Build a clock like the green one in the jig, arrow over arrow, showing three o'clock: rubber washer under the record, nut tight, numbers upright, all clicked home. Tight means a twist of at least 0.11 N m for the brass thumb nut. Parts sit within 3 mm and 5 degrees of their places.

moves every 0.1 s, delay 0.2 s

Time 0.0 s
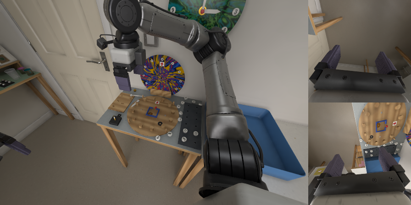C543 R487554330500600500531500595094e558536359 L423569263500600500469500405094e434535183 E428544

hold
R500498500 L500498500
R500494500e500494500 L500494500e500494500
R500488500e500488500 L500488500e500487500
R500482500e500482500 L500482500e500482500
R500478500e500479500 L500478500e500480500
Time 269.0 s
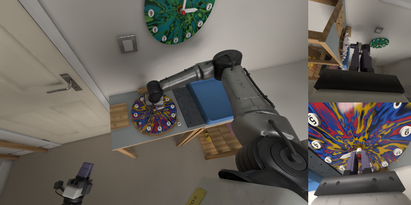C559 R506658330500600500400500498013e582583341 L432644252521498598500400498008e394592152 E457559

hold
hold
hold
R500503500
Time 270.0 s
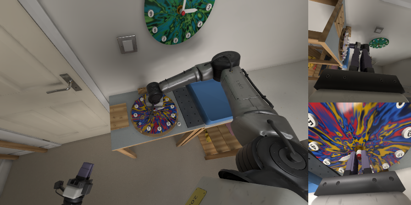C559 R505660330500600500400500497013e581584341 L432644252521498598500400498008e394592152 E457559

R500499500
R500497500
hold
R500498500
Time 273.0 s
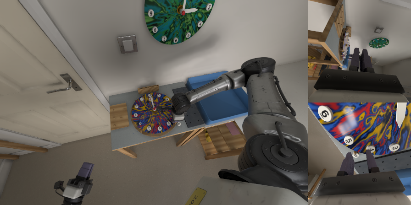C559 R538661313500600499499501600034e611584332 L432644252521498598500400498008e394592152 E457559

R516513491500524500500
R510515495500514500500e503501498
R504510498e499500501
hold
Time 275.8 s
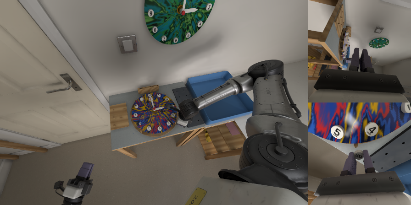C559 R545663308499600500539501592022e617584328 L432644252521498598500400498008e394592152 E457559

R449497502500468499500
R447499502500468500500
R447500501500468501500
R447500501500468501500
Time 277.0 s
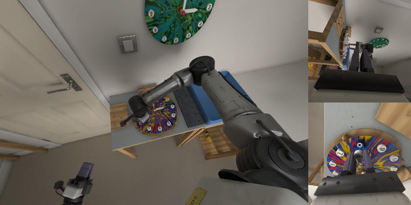C559 R485661310500600500425500566022e559590340 L432644252521498598500400498008e394592152 E457559

hold
hold
hold
R500507499
R501513498500499500500
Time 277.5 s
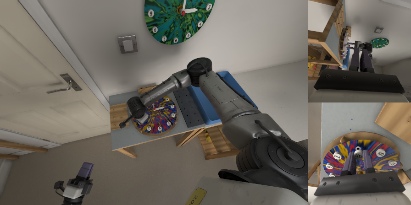C559 R484663310500600500423500564022e556591340 L432644252521498598500400498008e394592152 E457559

R501514498
R501511499
R500509500
R500507500
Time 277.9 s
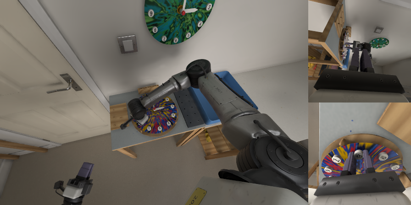C559 R485667309500600500422500563022e556593339 L432644252521498598500400498008e394592152 E457559

R500507500
R500506500
R499503500
R499499501
R499498501
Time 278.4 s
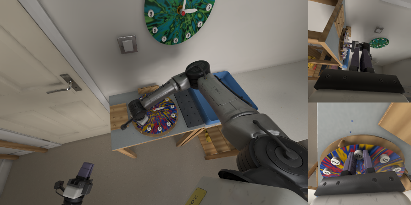C559 R485668309500600499422501563022e556594339 L432645252521498598500400498008e394592152 E457559

hold
hold
R499499501
R498500501
R498500501
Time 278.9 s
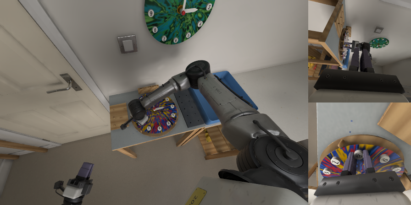C559 R484668309500600499422500563021e556594339 L432644252521498598500400498008e394592152 E457559

hold
R499499500
hold
R499499500500500501510 L500500500500500500524
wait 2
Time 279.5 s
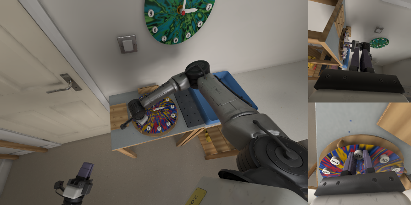C559 R484668310500600500422500563021e555594339 L432644252521498598500400498008e394592152 E457559

hold
hold
hold
hold
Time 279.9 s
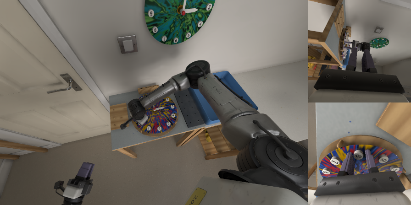C559 R484668310499600500422500563031e556594339 L432644252521498598500400498021e394592152 E457559

hold
R501498500
R503489501
R507479503
R522477508500503500500e524484506
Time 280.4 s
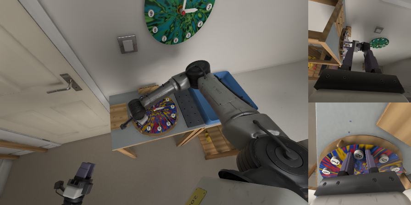C559 R484667310499600500422500563031e556594339 L432644252521498598500400498032e394592152 E457559

R539482512500506499500e539483506
R549488515500508499500
R552492516500508500500
R552493517500507500500
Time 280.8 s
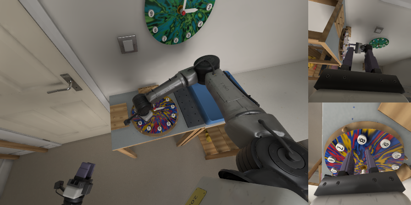C559 R493659313500600500425500566031e566588341 L432644252521498598500400498032e394592152 E457559

R552493517500507500500
R551493517500508499500
R551493516500508499500
R552493516500507500500
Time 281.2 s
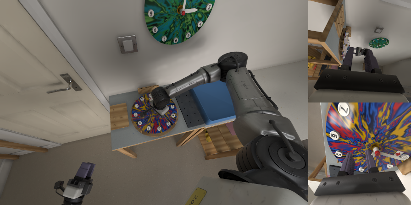C559 R515656320499600500433500574031e590584339 L432644252521498598500400498032e394592152 E457559

R552493517500507500500
R552493517500508500500 L500500500
R551493517500508499500
R551493516500508499500
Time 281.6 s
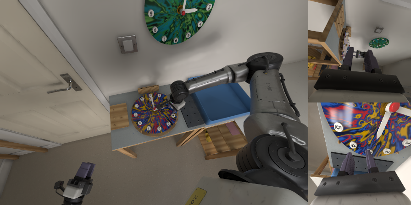C559 R537653327499600500442500581031e614578331 L432644252521498598500400498032e394592152 E457559

R551493517500507500500
R551493517500507500500
R550493516500507500500e532490467
R541494513500506500500e525494472
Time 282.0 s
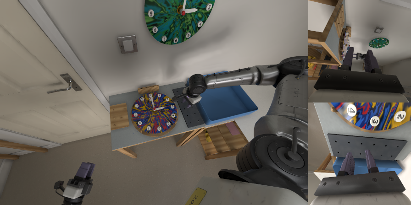C559 R559649334500600500452500587031e633572317 L432644252521498598500400498032e394592152 E457559

R530495510500505500500e517496480
R516497506e508498490
hold
hold
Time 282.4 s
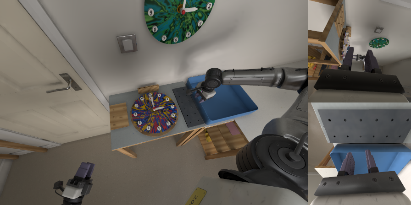C559 R576646340499600500460500591031e644569305 L432644252521498598500400498032e394592152 E457559

hold
R500500500
hold
hold
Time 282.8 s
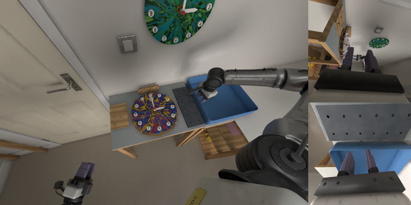C559 R578647340500600500460500592031e644569304 L432644252521498598500400498032e394592152 E457559

hold
hold
hold
hold
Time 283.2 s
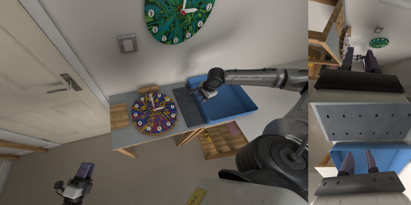C559 R578647340500600500460500592031e644569304 L432644252521498598500400498032e394592152 E457559

done
